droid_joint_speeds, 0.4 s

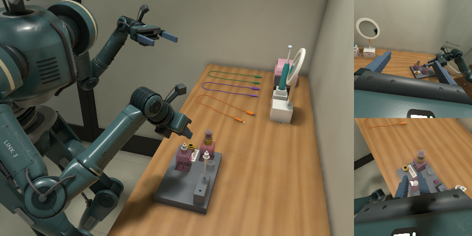R joints 44 23 -43 108 -128 79 -10, 497 -10 148, 36 56 -75, 90 -43 11, 25. L joints -16 25 53 144 -86 66 -18, 351 312 313, 86 -51 -7, -50 -86 11, 110. Torso joints 365. Base. Camera 625 -741 662, -17 83 -53, 98 21 2

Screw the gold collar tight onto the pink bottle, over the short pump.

[0.58, -0.55, -0.52, -0.90, 0.18, 0.55, -0.74, 0.78, 0.00, 0.00, 0.00, 0.00, 0.00, 0.00, 0.00, 0.00, 0.001, 0.000, 0.000, 0.000]
